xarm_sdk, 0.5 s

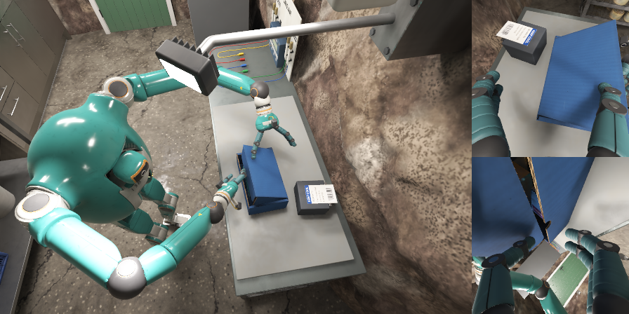R 503 97 108, 15 86 -48, -66 -28 -70, 47, tips 0 -33 146, 12 31 146, -12 31 147. L 628 201 173, 38 -60 -70, -85 -53 0, 126, tips 0 84 140, 12 -83 141, -12 -83 142. Base. Camera 619 -335 1005, -13 49 -86, 98 21 -3
right.set_servo_cartesian([502.7, 96.7, 107.5, -124.7, 31.9, -29.9])
right.set_gripper_position(317)
right.move_thumb(0.0, -33.0, 145.6)
right.move_index(11.5, 31.1, 146.3)
right.move_middle(-11.5, 31.1, 146.8)
left.set_servo_cartesian([628.4, 201.0, 173.1, -179.9, -45.3, -58.2])
left.set_gripper_position(850)
left.move_thumb(0.0, 84.3, 140.4)
left.move_index(11.5, -83.3, 141.3)
left.move_middle(-11.5, -83.3, 141.7)
base.move(0.0, 0.0, 0.0)

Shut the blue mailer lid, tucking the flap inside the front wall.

right.set_servo_cartesian([494.4, 93.6, 107.6, -124.7, 31.9, -29.9])
right.set_gripper_position(341)
right.move_thumb(0.0, -36.4, 145.6)
right.move_index(11.5, 31.6, 146.0)
right.move_middle(-11.5, 31.2, 146.7)
left.set_servo_cartesian([617.8, 198.4, 153.4, -179.5, -45.6, -57.8])
left.move_thumb(0.0, 83.3, 139.4)
left.move_index(11.5, -82.9, 141.6)
left.move_middle(-11.5, -83.2, 141.8)
base.move(0.0, 0.1, 0.0)
